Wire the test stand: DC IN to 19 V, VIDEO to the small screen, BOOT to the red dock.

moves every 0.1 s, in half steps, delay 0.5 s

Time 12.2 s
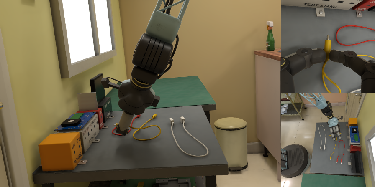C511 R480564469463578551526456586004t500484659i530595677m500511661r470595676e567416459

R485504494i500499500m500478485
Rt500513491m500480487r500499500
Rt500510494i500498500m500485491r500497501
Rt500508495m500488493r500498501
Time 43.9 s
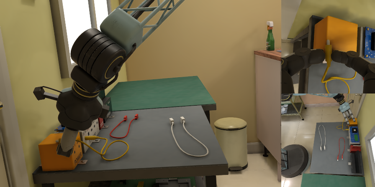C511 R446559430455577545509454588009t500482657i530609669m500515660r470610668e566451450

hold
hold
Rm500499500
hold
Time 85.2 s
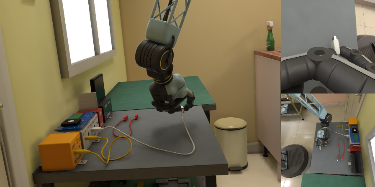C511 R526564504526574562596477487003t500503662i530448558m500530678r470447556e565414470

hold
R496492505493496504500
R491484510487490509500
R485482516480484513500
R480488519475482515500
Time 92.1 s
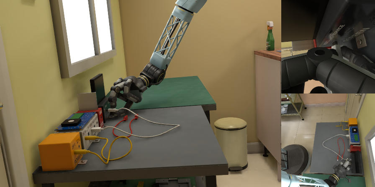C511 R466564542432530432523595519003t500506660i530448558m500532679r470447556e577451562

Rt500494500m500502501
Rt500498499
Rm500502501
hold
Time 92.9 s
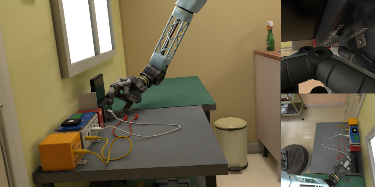C511 R466564542432529432523596519021t500485668i530447559m500530678r470446558e577452562

R498496485528502496500
R499498483530502496500
R500498487531504495500
R500498487531504495500
R500498485529502494500
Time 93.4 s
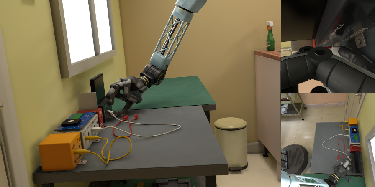C511 R466564542432531433523595521022t500486667i530447559m500531678r470446558e576450562

R500500485529502494500
R498500487530504496500
R500502485530504496500
R500502485531504495500e486460448
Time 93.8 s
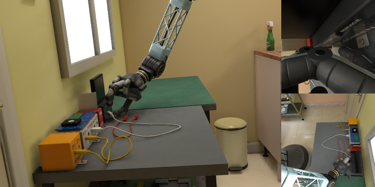C511 R465564539432544441525589538022t500486667i530447559m500531678r470446558e573437555

R498502487529504494500
R498502485529504494500
R500502487528502496500
R500502492518502497500t500501500
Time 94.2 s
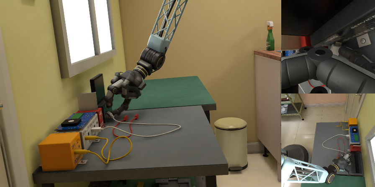C511 R465564536433559456530576557022t500486667i530447559m500531678r470446558e571426548

Rt500501499
hold
Rt500501499
Rt500501499
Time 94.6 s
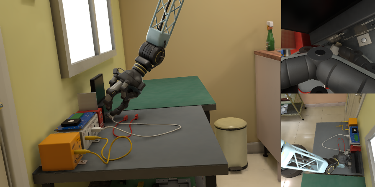C511 R465565534434569471534562571022t500486667i530447559m500531678r470446558e569419538

hold
hold
R503502497514502496500
R506504493528504491500
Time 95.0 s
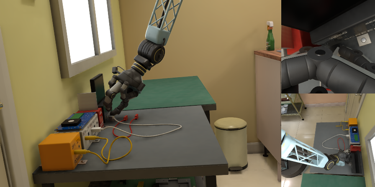C511 R465565533435572477535556575021t500486666i530447559m500531678r470446558e568417533

R504504487534506489500
R503504490534508489500e482486378
R500504492534508489500
R500506494534508489500
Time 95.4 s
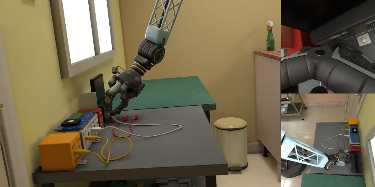C511 R465565533435572477535556575020t500487666i530447559m500531678r470446558e567417533

R499506489534508489500
R498506491535508487500
R498506491537508488500
R497508491537508488500
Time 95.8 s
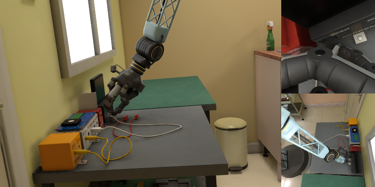C511 R466567532439579495541536584020t500487665i530447559m500531678r470446558e564414514

R498512487538508491500
R497512491538508491500e512570391
R497516489532506491500
R495520494523506494500
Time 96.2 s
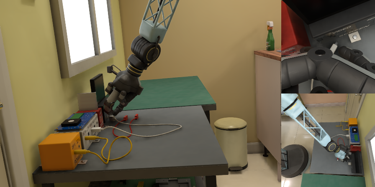C511 R467568531447583517547512587020t500487665i530447559m500531678r470446558e562417487

R501520498513504498500
hold
R501500498
hold
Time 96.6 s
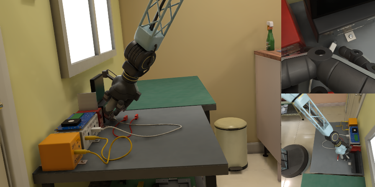C511 R467571530455580540552486585020t500487665i530447559m500531678r470446558e563429464

hold
hold
Rt500514497m500493501
Rm500487496
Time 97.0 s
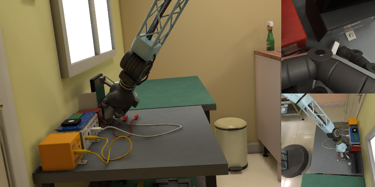C511 R466574529458576550553476581020t500487665i530447559m500531678r470446558e564436458

Rm500487496
Rt500510495m500487496
Rt500512493m500487496
Rt500512492
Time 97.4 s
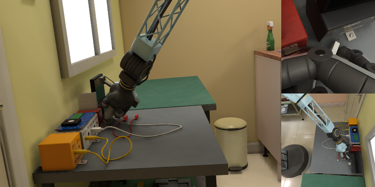C511 R466574529458576550553476581020t500487665i530447559m500531678r470446558e564436457

Rt500512492
Rt500511493
hold
hold
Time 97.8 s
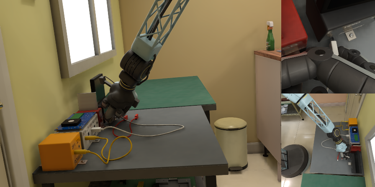C511 R466574529458576550553476581004t500498664i530447559m500525677r470446558e564436457

R514480502498502499500
R526462504494504500500
R523460507482504505500
R516474509470504510500
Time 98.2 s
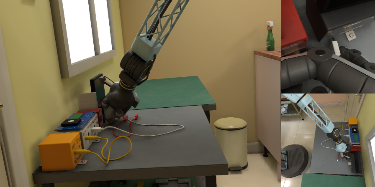C511 R466574529458576550553476581004t500501663i530447559m500528678r470446558e564436458

R508484515465506513500
R506486514465504513500
R507488512465504513500
R507490512464504514500
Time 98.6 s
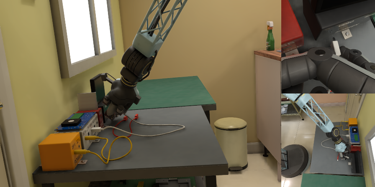C511 R469570529459577549554477581004t500502663i530447559m500529678r470446558e565431457

R505492512464504514500
R505494512464502514500
R505494512464502516500
R505494512464502516500e505480616
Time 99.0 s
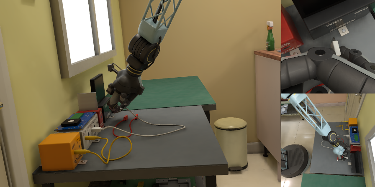C511 R471566531453582533558501581004t500502663i530447559m500529678r470446558e564419469

R503496511464502514500e506490619
R502496513464502514500
R503496511464502516500
R503496511464502516500
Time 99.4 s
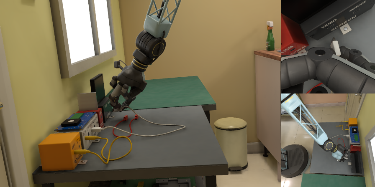C511 R472564532445582514559527576004t500502663i530447559m500529678r470446558e564412486

R502498513464502516500
R502500513464502516500
R501502511463500518500
R502502509465500519500
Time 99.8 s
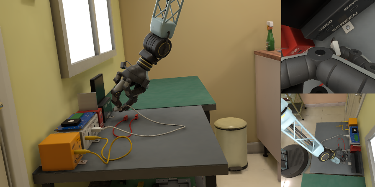C511 R472563534436577496556551565004t500502663i530447559m500529678r470446558e565409508

R501504511465500519500
R501504511467500519500
R499504510470500518500
R497506510472498517500
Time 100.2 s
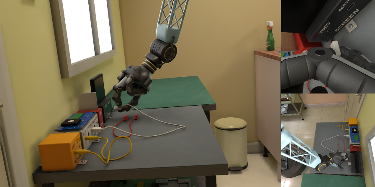C511 R473562536428567481551569551004t500502663i530447559m500529678r470446558e567413526

R495506509479498515500
R496508507486498511500
R497504503492500506500
hold
